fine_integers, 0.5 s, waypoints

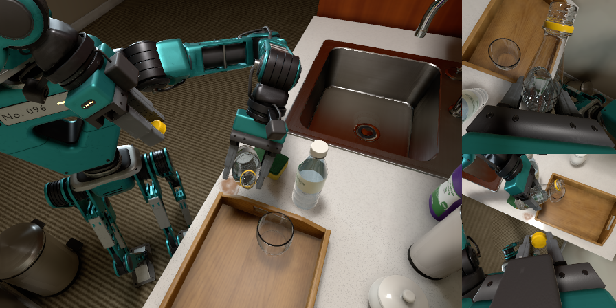R 301 210 308, 9 42 -90, 98 -19 1, 30. L 339 341 154, 33 -46 -83, -51 -82 25, 56. Camera 631 242 616, -60 16 -78, 33 94 -6
30116,20976,30850,-21778,-17986,-5069,3032,33920,34079,15370,26055,-6402,6292,5635

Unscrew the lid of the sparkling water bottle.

30047,20791,30850,-21819,-17814,-5063,0,33142,34887,12370,27337,-2342,3525,5245
